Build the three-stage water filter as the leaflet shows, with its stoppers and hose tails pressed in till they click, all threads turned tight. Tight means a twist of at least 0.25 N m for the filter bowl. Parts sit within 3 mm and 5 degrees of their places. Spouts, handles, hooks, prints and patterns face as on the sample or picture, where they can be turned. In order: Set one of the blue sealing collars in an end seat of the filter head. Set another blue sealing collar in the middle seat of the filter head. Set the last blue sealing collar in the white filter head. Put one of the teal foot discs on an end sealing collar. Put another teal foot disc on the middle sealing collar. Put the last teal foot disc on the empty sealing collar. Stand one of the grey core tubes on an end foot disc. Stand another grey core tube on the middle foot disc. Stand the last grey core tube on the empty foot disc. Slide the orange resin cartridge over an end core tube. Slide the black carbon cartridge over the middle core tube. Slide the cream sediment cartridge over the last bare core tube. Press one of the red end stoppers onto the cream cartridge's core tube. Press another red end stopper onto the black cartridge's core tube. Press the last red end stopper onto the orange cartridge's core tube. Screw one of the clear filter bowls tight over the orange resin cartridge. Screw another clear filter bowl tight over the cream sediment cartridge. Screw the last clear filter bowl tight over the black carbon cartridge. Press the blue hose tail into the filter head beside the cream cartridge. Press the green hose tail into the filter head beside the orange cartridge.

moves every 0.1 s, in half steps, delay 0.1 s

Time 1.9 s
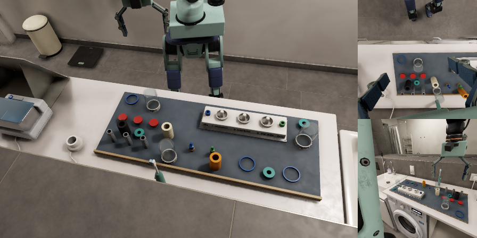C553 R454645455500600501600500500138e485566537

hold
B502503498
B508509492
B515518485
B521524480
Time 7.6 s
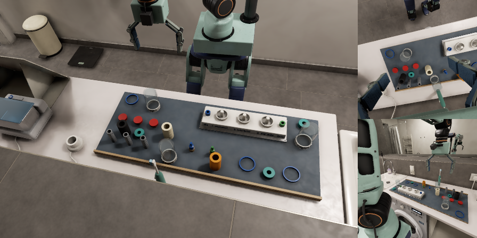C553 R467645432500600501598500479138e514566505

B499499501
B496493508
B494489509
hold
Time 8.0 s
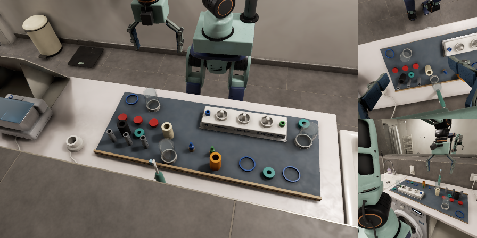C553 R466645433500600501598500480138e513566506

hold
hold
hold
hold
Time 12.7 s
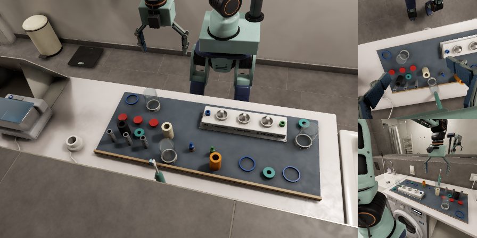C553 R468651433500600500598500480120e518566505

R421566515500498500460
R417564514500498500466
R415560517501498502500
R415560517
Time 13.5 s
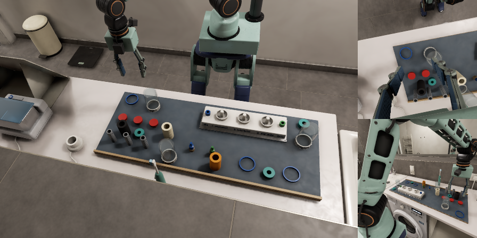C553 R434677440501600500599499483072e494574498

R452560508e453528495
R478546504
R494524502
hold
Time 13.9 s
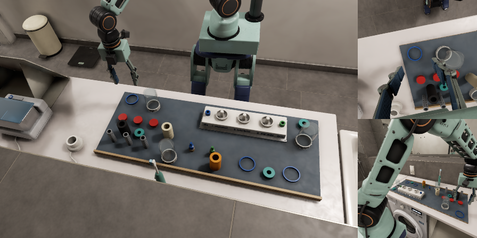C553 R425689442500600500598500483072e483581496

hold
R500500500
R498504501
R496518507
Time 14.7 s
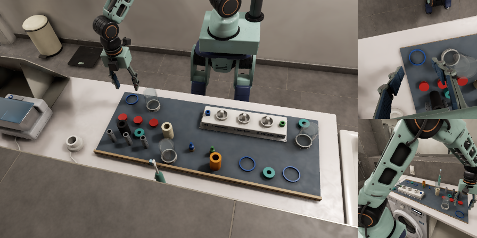C553 R424704444500600500598500483072e478585494

R501556502
R500526500
R502508499
hold
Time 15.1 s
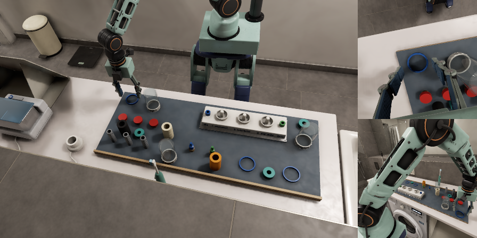C553 R424711444500600500598500483072e475588492

hold
R500512500
R499522498
R499528498
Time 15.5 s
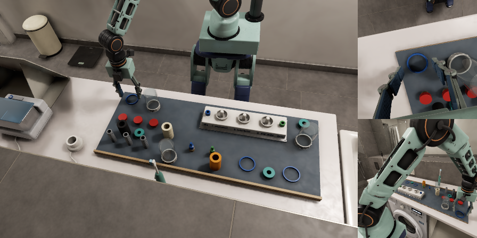C553 R424714444500600500598500483072e474589492

R500526500500500500482
R501518502
R500508500
hold
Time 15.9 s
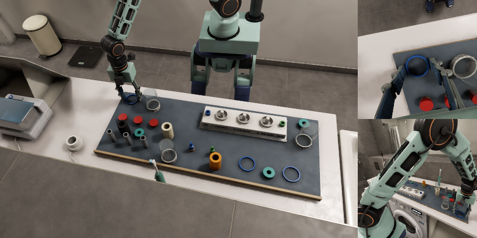C553 R424718444500600500598500483058e472591491

hold
hold
R500500500500500500495
hold
hold
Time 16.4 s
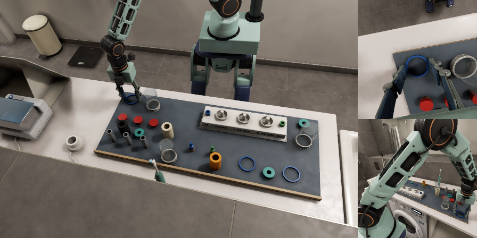C553 R424718444500600500599500483057e472591491

R500482500500498500500
R500458500
R502430499500496500500
R506410498502492499500
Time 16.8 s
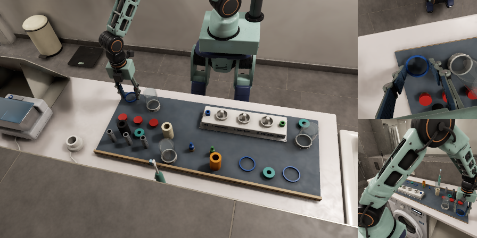C553 R424712444500600500599500484057e474589492

R522404491502490499500
R542412486500490500500
R562432477500488500500
R581456470501486498500e547472509
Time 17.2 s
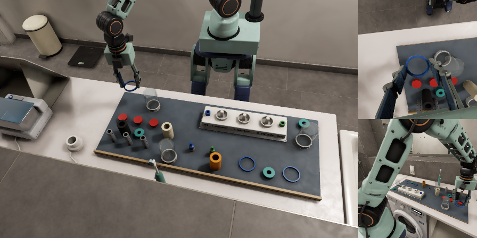C553 R430692442499600500600501491057e484580495

R592480464501486498500e540478503
R596498463500486500500e539480497
R597506463500486500500
R596508465499486498500
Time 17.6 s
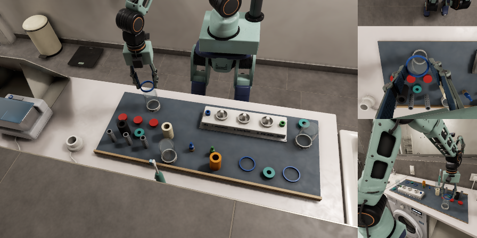C553 R453688433499600500600501504057e496574496

R598508465499486498500
R598508465499486498500
R597508463499486498500
R596508463499486498500
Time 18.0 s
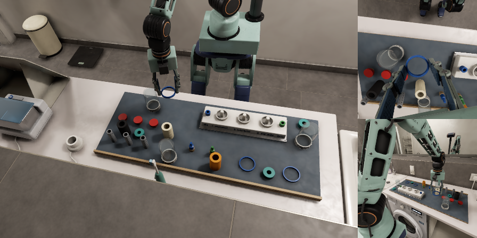C553 R475690425500600500599500514057e503572493

R597510463499486498500
R598508465500486500500
R596508465500488500500
R597508463499488498500
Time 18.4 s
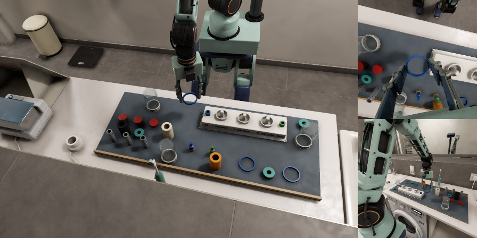C553 R496692417499600500597501524057e508572488

R596512463499488498500
R594514466499490498500e505512467
R583522469499492498500
R564530477499494498500
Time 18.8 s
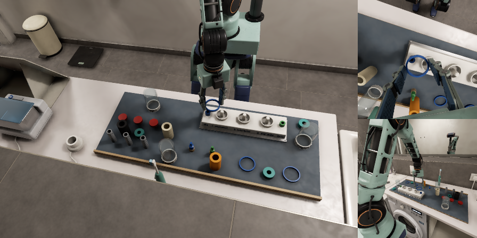C553 R514694411500600500595500531057e509573483

R536538487
R509538495
R498524501
hold
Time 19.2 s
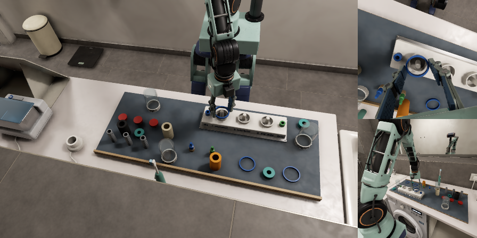C553 R521702408500600500594500533057e509577476

R501500502
hold
hold
R502502499500498500500
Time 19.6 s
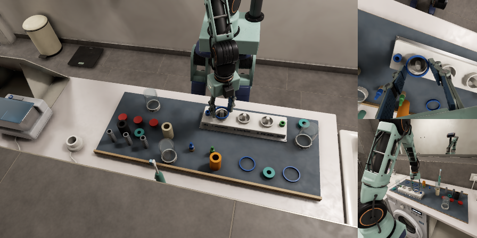C553 R521703408500600500594500533057e509577476

R502506501
R503512503
R501516502
R500520500
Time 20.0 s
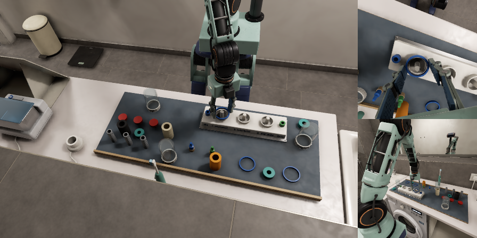C553 R521705409500600500594500534057e509578474

R500522500
R500516500
hold
hold
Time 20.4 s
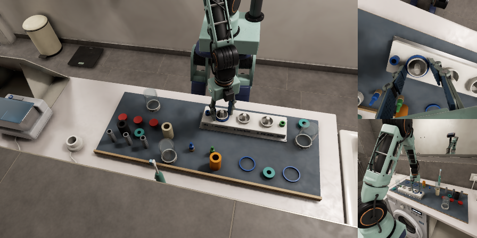C553 R521708409500600500594500534057e508579473

R500502500501500502510
hold
hold
hold
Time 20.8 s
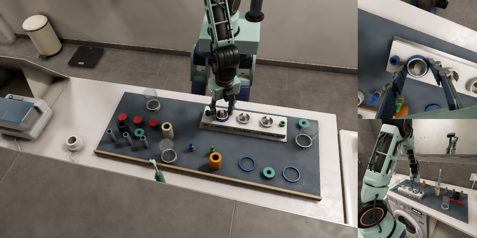C553 R521708409500600500594500534057e509579472

hold
hold
R500490500
R500472500
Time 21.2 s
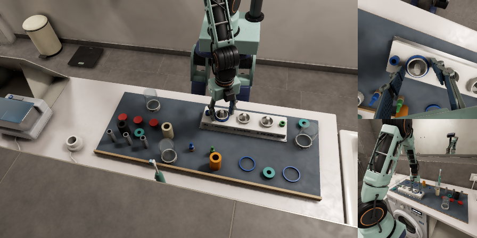C553 R521707409500600500594500534068e509579473

R505460488500502500505
R515458466
R524470441
R534490419500502500500
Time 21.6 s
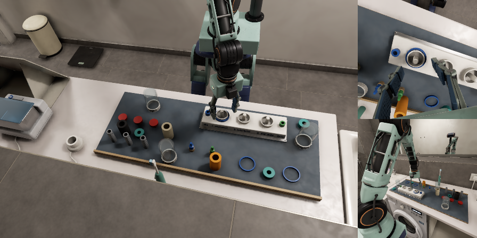C553 R523700404500600500594500533073e510577474

R537506408500504500500
R539514405500504500500
R537518408
R536520410498504501500
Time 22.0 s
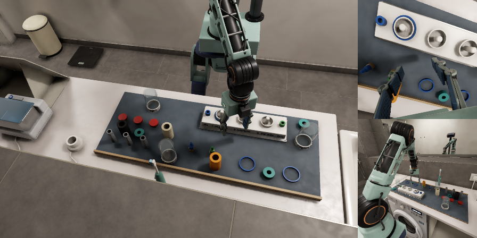C553 R532701381500600501595500531073e513590456

R538526410
R536532412498502499500e521572436
R527534429498502499500e518566447
R518534455e513548467
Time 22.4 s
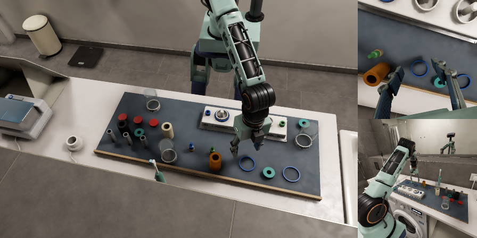C553 R539707365500600501596500529073e516602444

R508524479
R502512493
hold
R500500500
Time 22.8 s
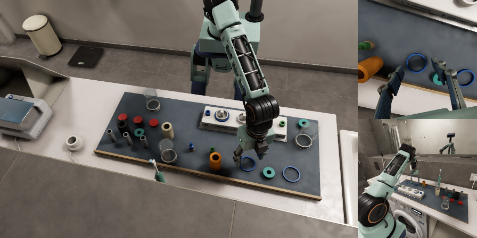C553 R541711360500600501596500528073e519609439

hold
R499506498
R497516497500502500500
R497526497
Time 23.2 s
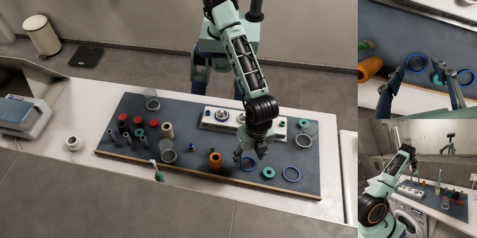C553 R540713360500600500596500528073e518610438

R499530498
R500524500498500501482
R500514500
hold
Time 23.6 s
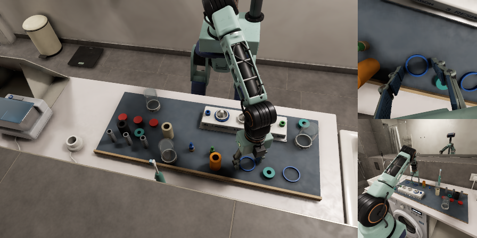C553 R540718360500600500596500527067e519612437

hold
R500500500500500500494
hold
hold
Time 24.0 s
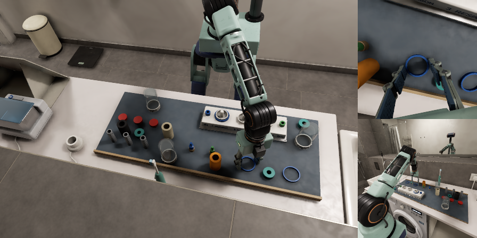C553 R540718360500600500596500527057e519612437

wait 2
R500484506
R500466515
R501452537
R502448564
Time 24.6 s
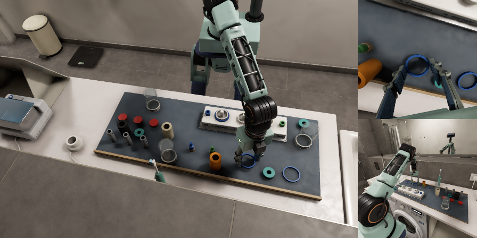C553 R540712364500600499596500527057e518606441

R505448580
R505450586
R505454586
R503458587e493440567
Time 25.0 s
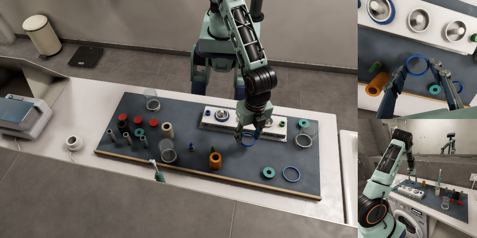C553 R541701382500600498596501527057e517589456

R503462589
R504474584
R504498570504502499500
R503522547
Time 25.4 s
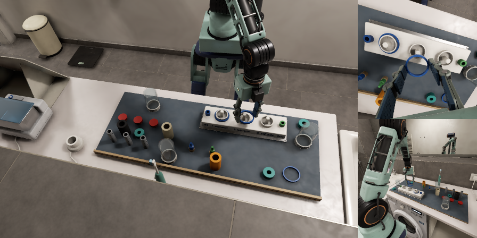C553 R542695398500600499596501527057e517579468

R501538523
R500538506
R502522499
hold
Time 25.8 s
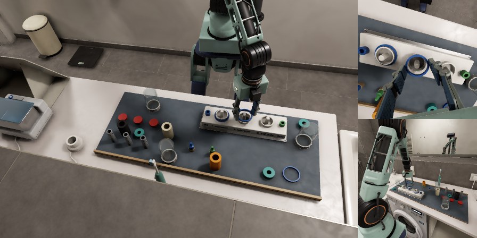C553 R542703403500600500596500527057e517579468

R500500500
hold
hold
R498504501
R498506501
